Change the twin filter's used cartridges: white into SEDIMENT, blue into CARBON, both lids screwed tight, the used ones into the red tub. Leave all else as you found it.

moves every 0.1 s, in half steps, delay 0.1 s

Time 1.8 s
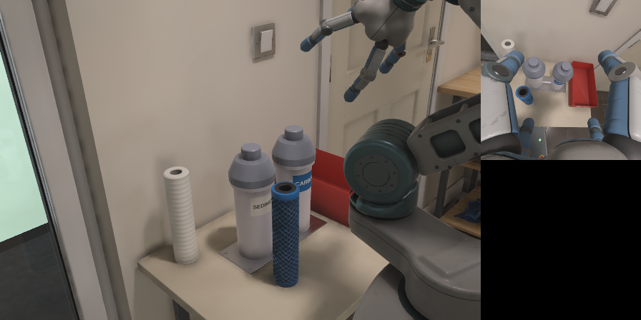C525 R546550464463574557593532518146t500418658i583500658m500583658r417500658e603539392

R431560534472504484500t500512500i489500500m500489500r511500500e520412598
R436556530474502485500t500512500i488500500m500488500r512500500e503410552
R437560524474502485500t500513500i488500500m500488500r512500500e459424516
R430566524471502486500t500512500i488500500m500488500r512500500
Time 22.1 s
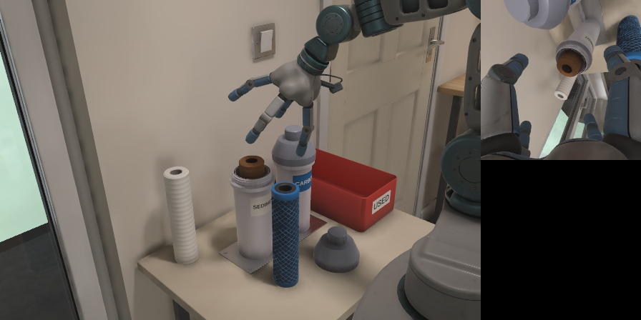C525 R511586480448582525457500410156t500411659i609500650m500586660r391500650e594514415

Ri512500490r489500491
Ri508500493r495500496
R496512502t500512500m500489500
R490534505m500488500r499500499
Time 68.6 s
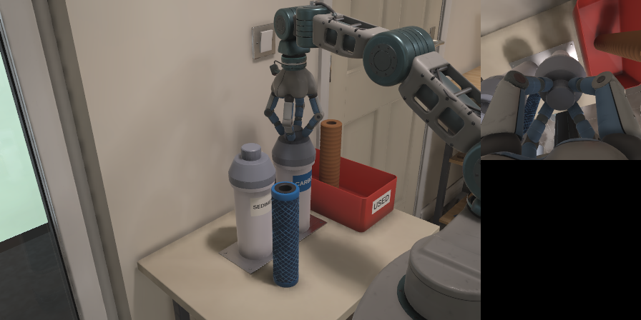C525 R529603510501600500597499475039t500470656i529500656m500528656r471500656e570546451

R500496500502384501500
R498496499500382500500e507468500
R499496497500384500500
R499496497500384500500
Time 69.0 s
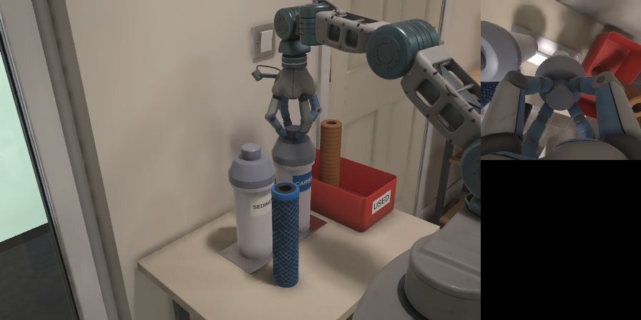C525 R529603510500600500584500554039t500470656i529500656m500528656r472500656e571540451

R499496497500384500500
R499496497498384499500e500502500
R499496497498384499500
R500496496499384502500e503506502
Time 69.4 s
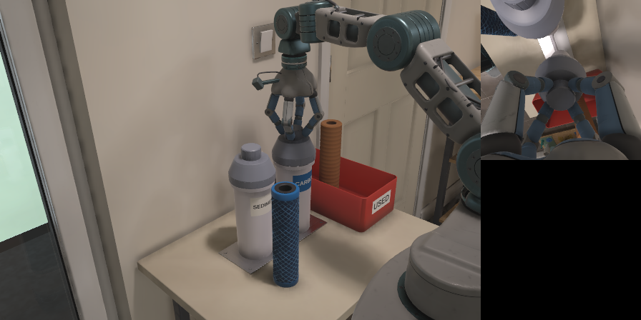C525 R529603510500600501517499599039t500470656i529500656m500528656r472500656e571540451

R500496496499384502500
R500496496498384499500i465499479r534499480
R500496496499384497500
R500496496500386500500i465499479r534499480
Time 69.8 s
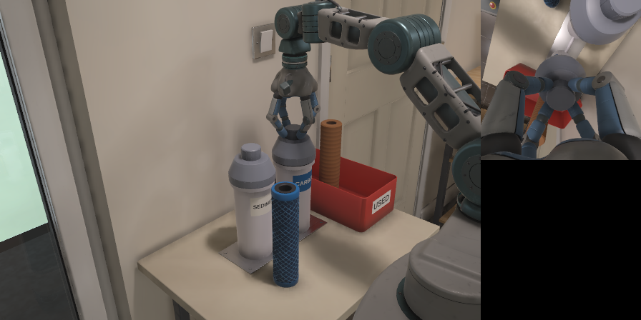C525 R529603510500600500438500578039t500470656i529500656m500528656r471500656e571541451

R502496497500386500500i465499479r534499480
R502496497498384499500i465499479r534499480
R502496497498384499500i465498479r534498480
R502496497500384500500i465498479r534498480
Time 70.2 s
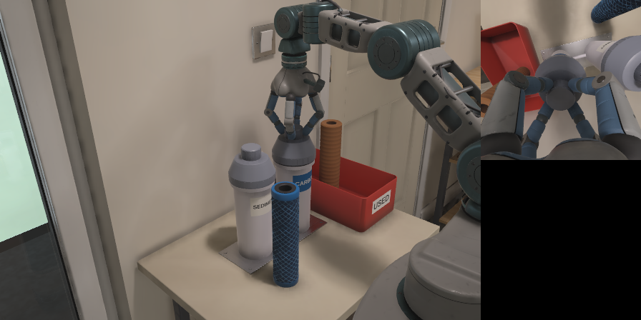C525 R529602510499600500400499506039t500470656i529500656m500528656r471500656e572545453

R502496497500386500500i465498479r534498480
R502496497500386500500i465498479r534498480
R502496497500384500500i465498479r534498480
R504496498500384500500i465498479r534498480
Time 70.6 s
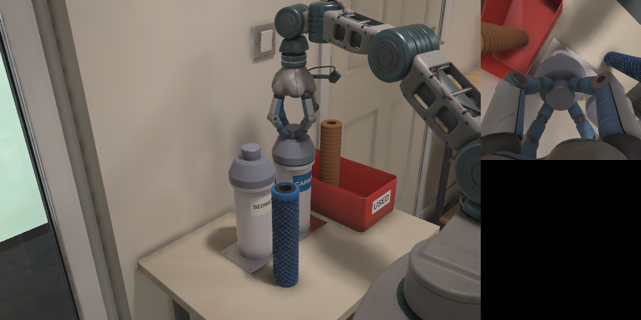C525 R529602510499600500428499431039t500470656i529500656m500528656r471500656e573546456

R503496499501386498500i465498479r534498479
R503496499501386498500i465498479r534498479
R503496499500386500500i465498479r534498480e499498513
R503496499500410500500i465498479r534498480
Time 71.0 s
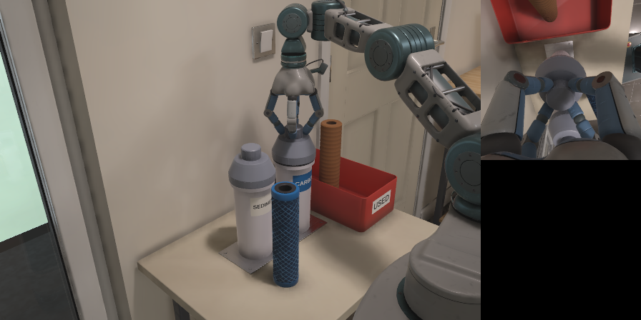C525 R529602510500600500503500400039t500470656i529500656m500528656r472500656e572546460

R501496498500454500500i465498479r534498480
Ri465498479r534498480
Ri465498479r534498480
Ri465497479r534497480
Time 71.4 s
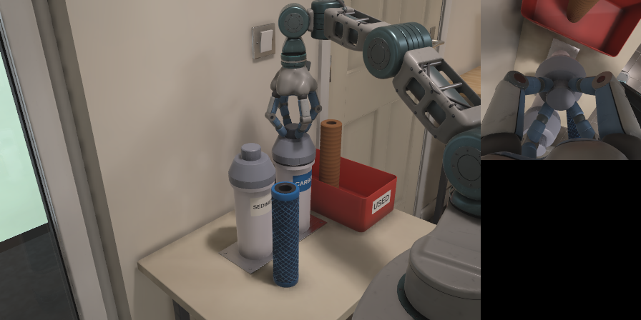C525 R529602510500600500534500406039t500470656i529500656m500528656r472500656e572546461

Rt500517492i472498485m500475487r527498486
Rt500506498i490499496m500491496r510499496
Rt500499500i501500500m500501500r499500500
Rt500497500i503500500m500503500r497500500
Rt500496500i504500500m500504500r496500500
hold
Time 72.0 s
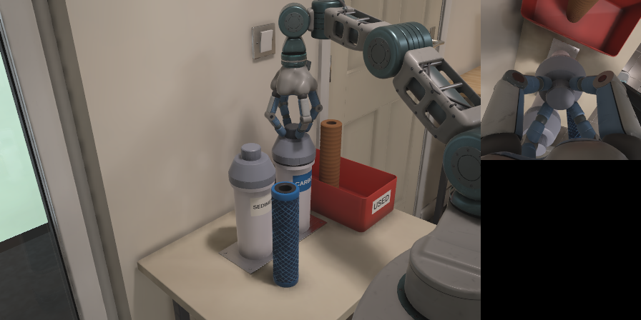C525 R529602510500600500533500406046t500466656i533500657m500531656r468500657e572545461

Rt500499500i503500500m500503500r497500500
Rt500499500i503500500m500504500r497500500
R500500500500506500500t500498501m500504501r497500501
R500500500500542500500i502500501r497500501
R500500500500582500500t500498501i502500501m500502501
